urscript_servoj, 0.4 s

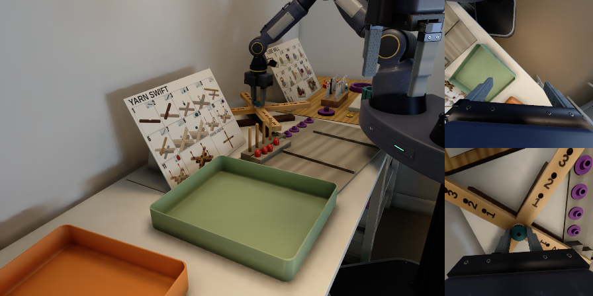R joints 53 39 13 84 -32 47 -62, 398 -545 95, 0 -1 -100, -62 78 0, 33. L joints 3 8 0 87 -20 84 -1, 419 324 404, 0 0 -100, 0 100 0, 110. Torso joints 594. Base. Camera 749 803 540, -13 -90 -42, -99 16 -3
servoj([0.9249, 0.6879, 0.2290, 1.4746, -0.5636, 0.8170, -1.0797]) # right
rq_move(179) # right
servoj([0.0564, 0.1407, 0.0041, 1.5166, -0.3517, 1.4724, -0.0193]) # left
rq_move(0) # left
set_torso([0.594])
set_base([0.000, 0.000, 0.0000])

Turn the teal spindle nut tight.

servoj([0.7933, 0.6905, 0.0233, 1.4550, -0.3713, 0.7954, -0.3145]) # right
rq_move(255) # right
servoj([0.0558, 0.1402, 0.0045, 1.5158, -0.3516, 1.4739, -0.0190]) # left
set_base([0.000, 0.000, 0.0001])
